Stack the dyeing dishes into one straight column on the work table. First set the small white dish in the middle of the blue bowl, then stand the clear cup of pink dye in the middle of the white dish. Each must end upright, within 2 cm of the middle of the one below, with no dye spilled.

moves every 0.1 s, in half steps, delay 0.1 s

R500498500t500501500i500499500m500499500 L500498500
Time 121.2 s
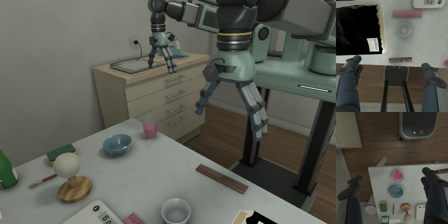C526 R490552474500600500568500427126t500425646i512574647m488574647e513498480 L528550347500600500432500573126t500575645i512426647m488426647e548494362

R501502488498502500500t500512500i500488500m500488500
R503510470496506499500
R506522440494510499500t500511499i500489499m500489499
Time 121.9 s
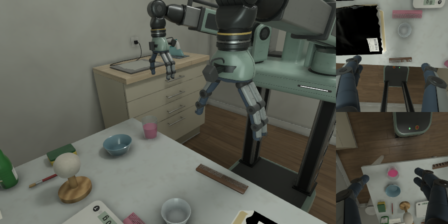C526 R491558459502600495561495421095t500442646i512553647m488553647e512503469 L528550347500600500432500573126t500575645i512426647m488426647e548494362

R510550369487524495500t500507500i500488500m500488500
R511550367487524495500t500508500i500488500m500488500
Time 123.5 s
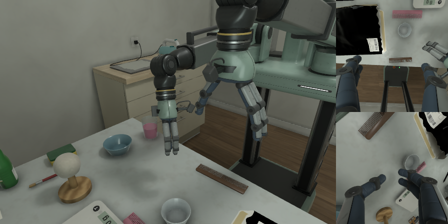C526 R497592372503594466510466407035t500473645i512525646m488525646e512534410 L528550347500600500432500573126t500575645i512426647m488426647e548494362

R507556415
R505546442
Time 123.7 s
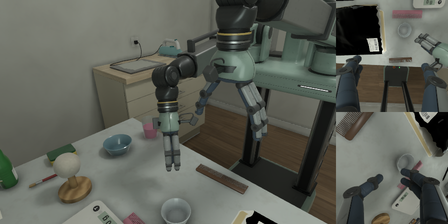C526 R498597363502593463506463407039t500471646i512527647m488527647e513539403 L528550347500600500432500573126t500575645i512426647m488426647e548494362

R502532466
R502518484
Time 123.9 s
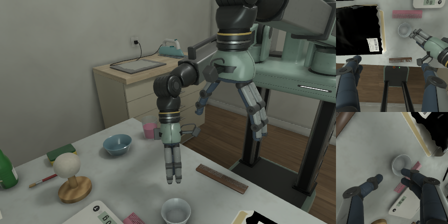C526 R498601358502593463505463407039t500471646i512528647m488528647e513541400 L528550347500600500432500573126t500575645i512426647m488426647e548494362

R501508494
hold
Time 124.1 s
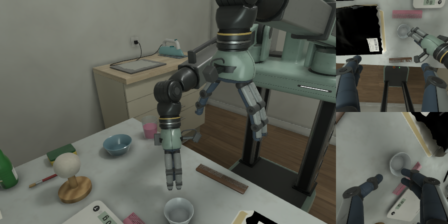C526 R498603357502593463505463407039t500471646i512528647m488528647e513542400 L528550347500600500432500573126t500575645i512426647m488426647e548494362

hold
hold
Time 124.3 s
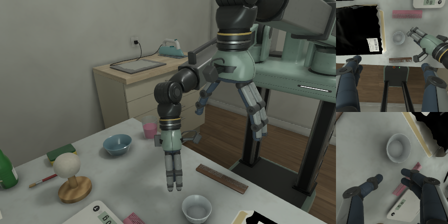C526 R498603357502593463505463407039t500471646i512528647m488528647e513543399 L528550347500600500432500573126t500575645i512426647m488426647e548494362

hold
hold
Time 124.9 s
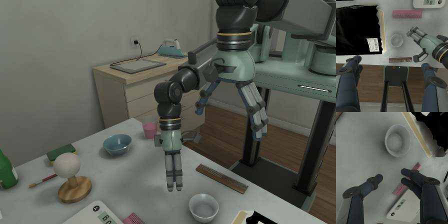C526 R498603357502593463505463407039t500471646i512528647m488528647e513542399 L528550347500600500432500573126t500575645i512426647m488426647e548494362

R518496504 L514498485
R537498507 L528498468
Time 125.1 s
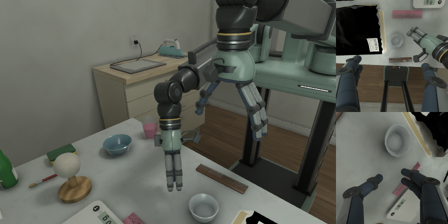C526 R499603357502593463505463407039t500471646i512528647m488528647e513542400 L529550347500600500432500573126t500575645i512426647m488426647e548494361

R567498512 L540498454
R583500513500500498500 L542498450
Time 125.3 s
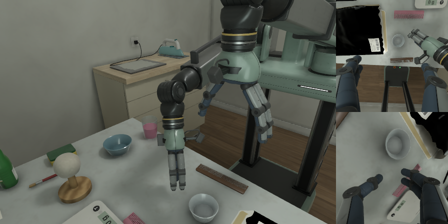C526 R503603358502593463505463407039t500471646i512528647m488528647e517542401 L532550343500600500432500573126t500575645i512426647m488426647e551494358

R583498515 L534498459
R571498512 L525498473
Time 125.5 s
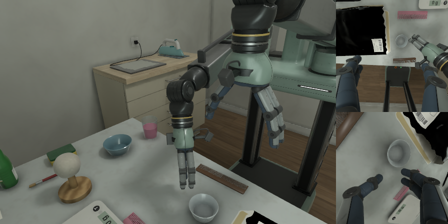C526 R510603359502593463505463407039t500471646i512528647m488528647e523542402 L535550339500600500432500573126t500575645i512426647m488426647e553494355

R549498509 L514498485
R532500505
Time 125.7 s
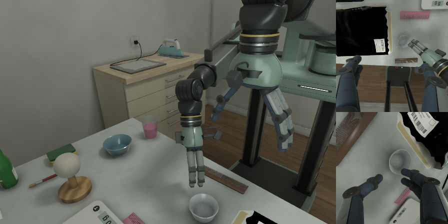C526 R515603360502593463505463407039t500471646i512528647m488528647e527542403 L536550337500600500432500573126t500575645i512426647m488426647e554494354

R516500504
hold
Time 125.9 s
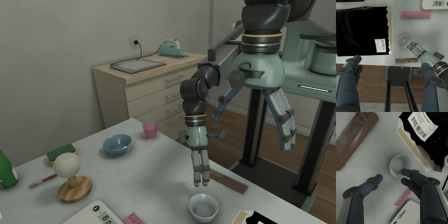C526 R517603360502593463505463407039t500471646i512528647m488528647e529542404 L536550337500600500432500573126t500575645i512426647m488426647e555494353

R504498501
hold
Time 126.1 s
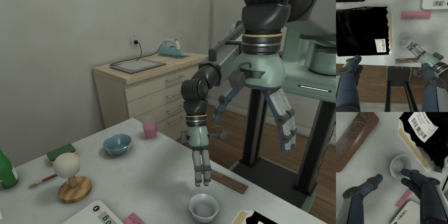C526 R517603360502593463505463407039t500471646i512528647m488528647e529542404 L537550337500600500432500573126t500575645i512426647m488426647e555494353

hold
R500498500
hold
hold
L500498502
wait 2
R500512498t500505500i500495500m500495500
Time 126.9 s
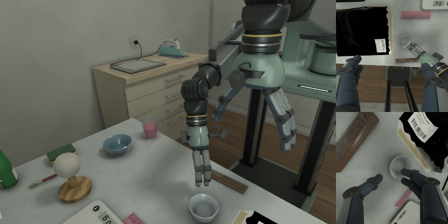C526 R517603360502593463505463407039t500471646i512528647m488528647e529542404 L536550337500600500432500573126t500575645i512426647m488426647e555494354

R502526492
R501546486500502502500t500505500i500495500m500495500
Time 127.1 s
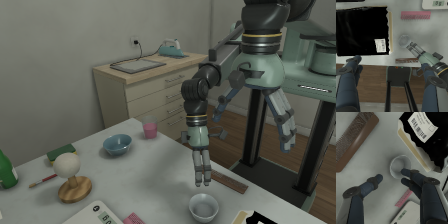C526 R517604360502593463505463407035t500473646i512526647m488526647e529544403 L536550337500600500432500573126t500575645i512426647m488426647e555494354

R502556482t500505500i500495500m500495500
R502554484t500505500i500495500m500495500
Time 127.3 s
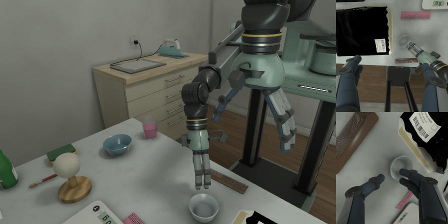C526 R517608359502593463505463407030t500476645i512523647m488523647e529547402 L536550337500600500432500573126t500575645i512426647m488426647e555494354

R501546486t500503499i500498499m500498499
R500532490t500504500i500496500m500496500
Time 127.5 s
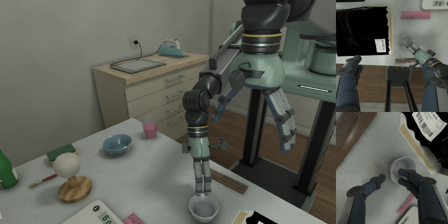C526 R517613357501593463504463407024t500479645i512520647m488520647e530551401 L536550337500600500432500573126t500575645i512426647m488426647e555494354

R499522494t500501500i500499500m500499500
Rt500505499i500496499m500496499
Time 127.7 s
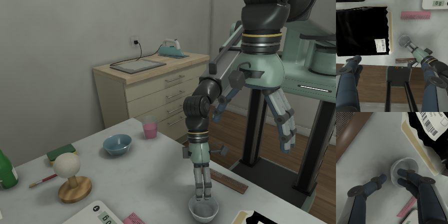C526 R517615356501593463504463407021t500481645i512519646m488519646e529553400 L536550337500600500432500573126t500575645i512426647m488426647e555494354

Rt500503500i500496500m500496500
R500500500t500504499i500497499m500497499
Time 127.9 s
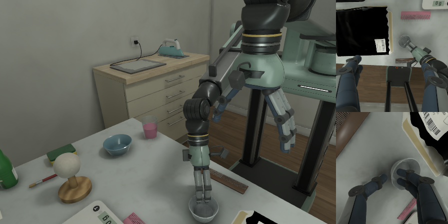C526 R517616356501593463504463407017t500483645i512517646m488517646e529553400 L536550337500600500432500573126t500575645i512426647m488426647e555494354

Rt500503501i500497501m500497501
Rt500503501i500496501m500496501
Rt500503501
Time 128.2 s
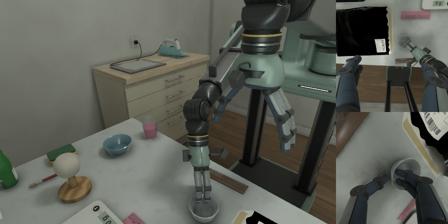C526 R517617356501593463504463407012t500486645i512515646m488515646e529554400 L536550337500600500432500573126t500575645i512426647m488426647e555494354

Rt500505500i500495500m500495500
Rt500505500i500494500m500494500
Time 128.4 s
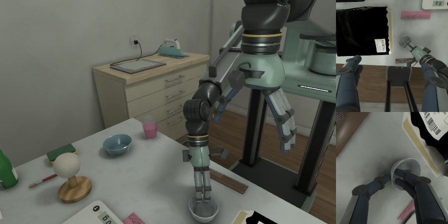C526 R517617356501593463504463407008t500487646i512512647m488512647e529554400 L536550337500600500432500573126t500575645i512426647m488426647e555494354

Rt500505500i500494500m500494500
Rt500501499i500498499m500498499
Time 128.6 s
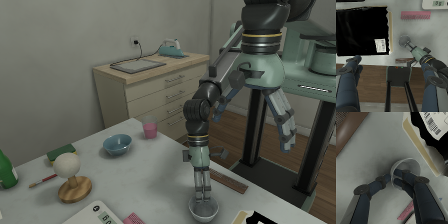C526 R517617356501593463504463407003t500490646i512510648m488509648e529554400 L536550337500600500432500573126t500575645i512426647m488426647e555494354

Rt500506497i500495497m500496497
Rt500511495i500492496m500492496
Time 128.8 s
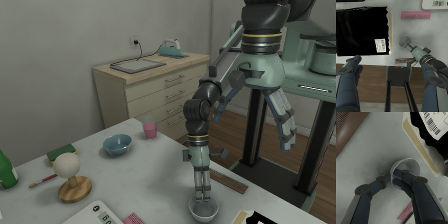C526 R517617356501593463504463407003t500490646i512509647m488509647e529554400 L536550337500600500432500573126t500575645i512426647m488426647e555494354

Rt500514493i500490495m500491495
Rm500491496
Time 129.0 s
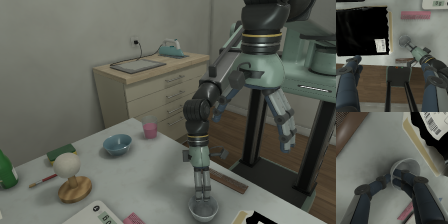C526 R517617356501593463504463407001t500491645i512509647m488509646e529554400 L536550337500600500432500573126t500575645i512426647m488426647e555494354

Ri500490496
hold
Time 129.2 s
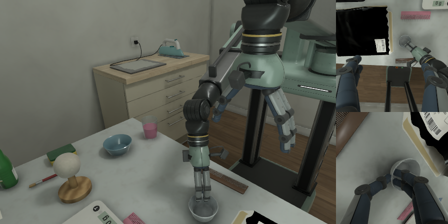C526 R517617356501593463504463407000t500491645i512509647m488508646e529554400 L536550337500600500432500573126t500575645i512426647m488426647e555494354

Ri500489496
hold
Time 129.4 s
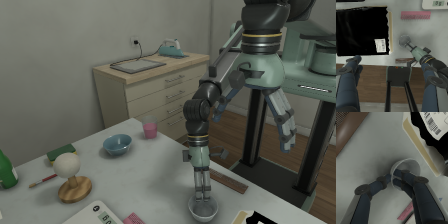C526 R517617356501593463504463407000t500492645i512509647m488508646e529554400 L536550337500600500432500573126t500575645i512426647m488426647e555494354

hold
R497478503
R491456510
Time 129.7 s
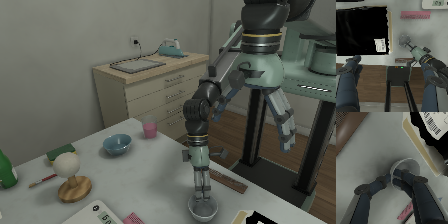C526 R517617356501593463504463407000t500491645i512509647m488508646e529553400 L536550337500600500432500573126t500575645i512426647m488426647e555494354

R475430527
R459416544
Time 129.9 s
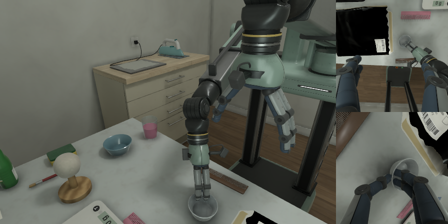C526 R516613357501593463504463407000t500492645i512510647m488509646e528549401 L536550337500600500432500573126t500575645i512426647m488426647e555494354

R440420564
R424436581
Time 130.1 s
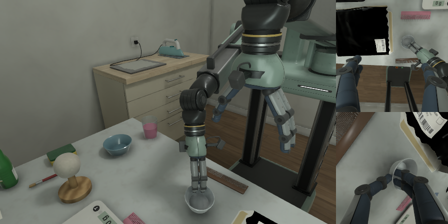C526 R513606361501593463504463407000t500492645i512510647m488509646e525543405 L536550337500600500432500573126t500575645i512426647m488426647e555494354

R411460592
R405480599
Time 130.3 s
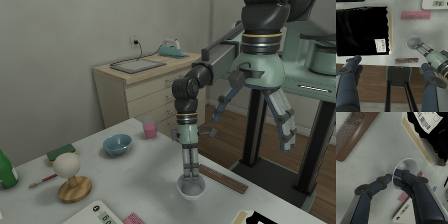C526 R507601367501593463504463407000t500492645i512510647m488509646e520540411 L536550337500600500432500573126t500575645i512426647m488426647e555494354

R403492600
R402498602
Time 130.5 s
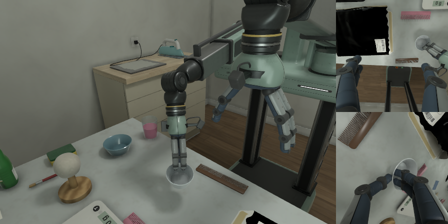C526 R499600375502593462504462407000t500492645i512510647m488509646e513539418 L536550337500600500432500573126t500575645i512426647m488426647e555494354

R400498602t500511495i500488494
R402500602500500500500
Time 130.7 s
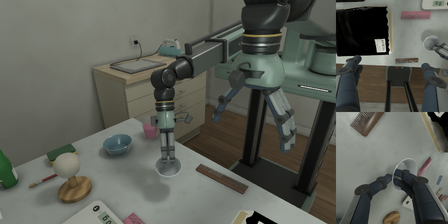C526 R491600383502593462504462407000t500492645i512510647m488509646e506539425 L536550337500600500432500573126t500575645i512426647m488426647e555494354

R400500602
R402500602
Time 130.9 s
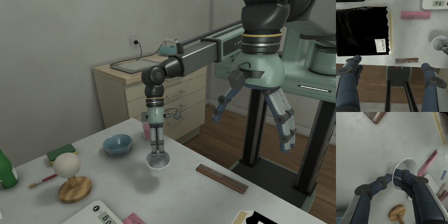C526 R482600391502593462504462408000t500492645i512509647m488509646e499540432 L536550337500600500432500573126t500575645i512426647m488426647e555494354

R402500602
R402500602
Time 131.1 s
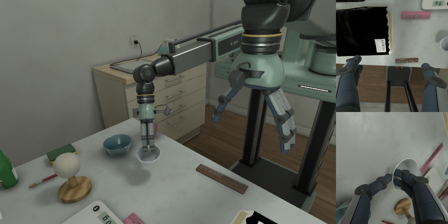C526 R474600400502593462504462408000t500492645i512509647m488509646e492540438 L536550337500600500432500573126t500575645i512426647m488426647e555494354

R402500602
R402500602
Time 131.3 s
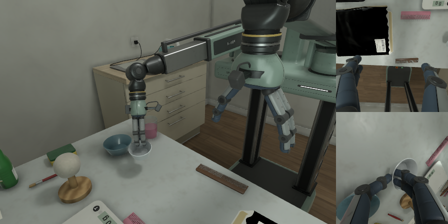C526 R466600408502593462504462408000t500492645i512509647m488509646e485540445 L536550337500600500432500573126t500575645i512426647m488426647e555494354

R403500600
R407500597
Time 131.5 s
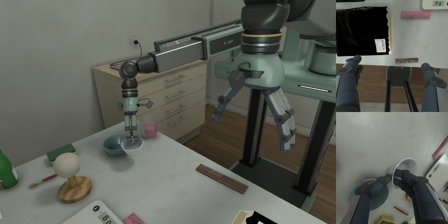C526 R458601416502593462504462408000t500492645i512509647m488509646e478540451 L536550337500600500432500573126t500575645i512426647m488426647e555494354

R421500584
R437498567
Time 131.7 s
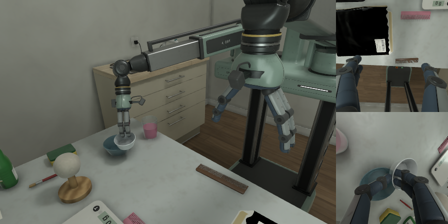C526 R451601424502593462504462408000t500492645i512509647m488509646e471541457 L536550337500600500432500573126t500575645i512426647m488426647e555494354

R457498545
R473498529
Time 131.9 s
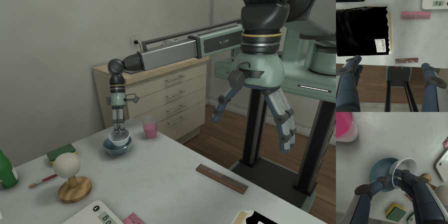C526 R445601429502593462504462408000t500492645i512509647m488509646e467541461 L536550337500600500432500573126t500575645i512426647m488426647e555494354

hold
hold
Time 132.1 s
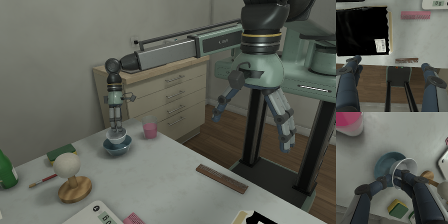C526 R443601431502593462504462408000t500492645i512509647m488509646e466541462 L536550337500600500432500573126t500575645i512426647m488426647e555494354

hold
hold
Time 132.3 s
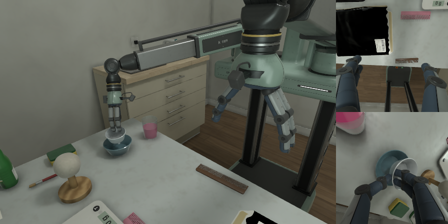C526 R443601432502593462504462407000t500492645i512509647m488509646e466541462 L536550337500600500432500573126t500575645i512426647m488426647e555494354

hold
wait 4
R502512499502498500500
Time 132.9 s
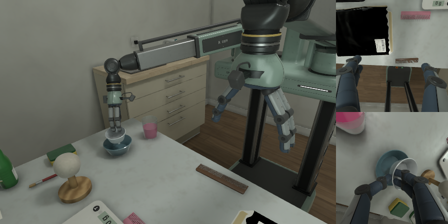C526 R443601432502593462504462407000t500492645i512509647m488509646e466541462 L536550337500600500432500573126t500575645i512426647m488426647e555494354

R500528498506498499500
R500542498514498501500
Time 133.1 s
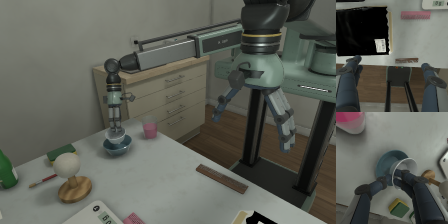C526 R443603432502593463505463407000t500492645i512509647m488509646e466542462 L536550337500600500432500573126t500575645i512426647m488426647e555494354

R499546498520500501500
R500540498529500501500
